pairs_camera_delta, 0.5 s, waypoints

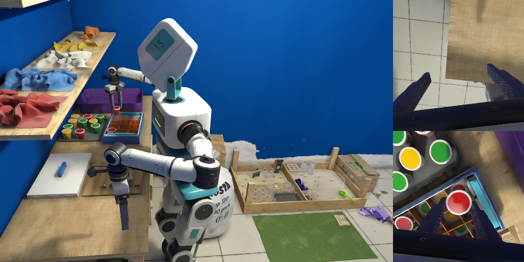R -538 -159 1999, -5 88 47, 55 -37 75, 55. L -274 302 1094, -5 88 47, -37 -45 81, 128. Base. Camera 956, 5 -88 -47

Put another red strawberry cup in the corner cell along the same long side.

R: position x=-1 y=+16 z=+9 rotation rx=-0.2 ry=+0.2 rz=-0.1 grip=-2 | L: position x=+0 y=+0 z=+0 | base forward=+0 left=+0 turn_left=+0.0
